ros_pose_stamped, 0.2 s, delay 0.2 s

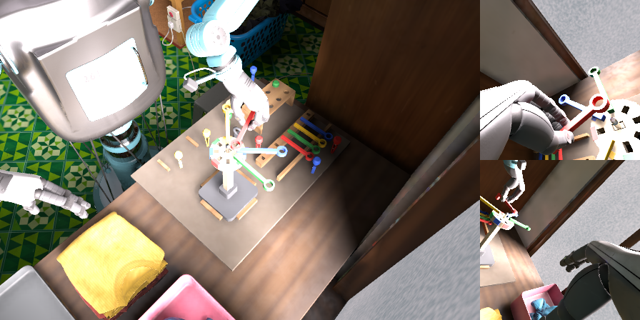R 447 -282 353, 26 22 -94, 72 61 34, 96, tips 15 -12 123, 21 106 124, 4 106 125. L 506 149 291, -1 -4 -100, -91 -42 3, 5, tips 15 -37 124, 21 -57 126, 4 -57 125. Base. Camera 878 -238 991, -37 37 -85, 68 73 2
right_pose: {position: {x: 0.4474, y: -0.2823, z: 0.3532}, orientation: {x: 0.415, y: 0.893, z: 0.156, w: 0.074}}
right_gripper: {position: 0.0960}
right_thumb: {thumb_x: 0.0150, thumb_y: -0.0120, thumb_z: 0.1231}
right_index: {index_x: 0.0212, index_y: 0.1056, index_z: 0.1242}
right_middle: {middle_x: 0.0041, middle_y: 0.1063, middle_z: 0.1253}
left_pose: {position: {x: 0.5061, y: 0.1491, z: 0.2911}, orientation: {x: 0.842, y: -0.540, z: 0.004, w: 0.018}}
left_gripper: {position: 0.0050}
left_thumb: {thumb_x: 0.0152, thumb_y: -0.0370, thumb_z: 0.1241}
left_index: {index_x: 0.0207, index_y: -0.0566, index_z: 0.1257}
left_middle: {middle_x: 0.0044, middle_y: -0.0574, middle_z: 0.1250}
base: {forward: 0.0000, left: 0.0000, turn_left: 0.000}

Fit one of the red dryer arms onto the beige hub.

right_pose: {position: {x: 0.4474, y: -0.2825, z: 0.3531}, orientation: {x: 0.415, y: 0.893, z: 0.156, w: 0.074}}
right_middle: {middle_x: 0.0040, middle_y: 0.1063, middle_z: 0.1253}
left_pose: {position: {x: 0.5171, y: 0.0395, z: 0.3124}, orientation: {x: 0.750, y: -0.661, z: 0.002, w: 0.027}}
left_gripper: {position: 0.0000}
left_thumb: {thumb_x: 0.0170, thumb_y: -0.0526, thumb_z: 0.1186}
left_index: {index_x: 0.0201, index_y: -0.0456, index_z: 0.1217}
left_middle: {middle_x: 0.0046, middle_y: -0.0526, middle_z: 0.1230}
